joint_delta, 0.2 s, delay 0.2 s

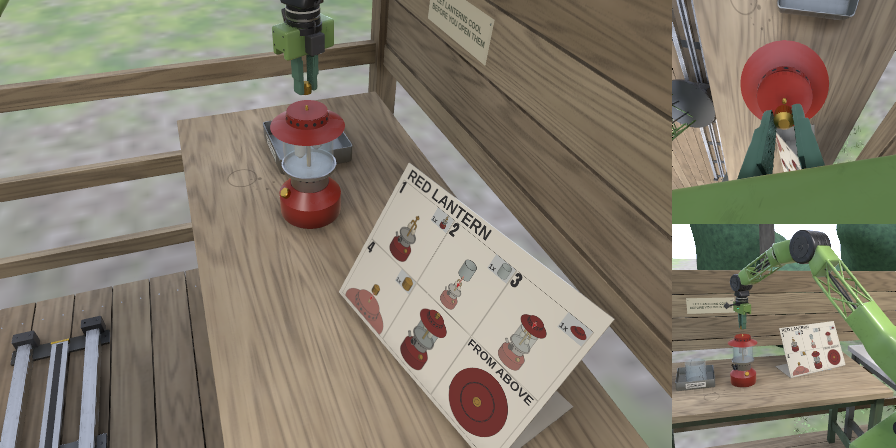R joints -5 43 75 0 62 -80, 985 87 310, 0 0 -100, 100 -8 0, 22. Torso joints 632. Camera 368 -642 800, 52 54 -66, 72 -69 0

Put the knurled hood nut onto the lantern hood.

R500511518500471499478
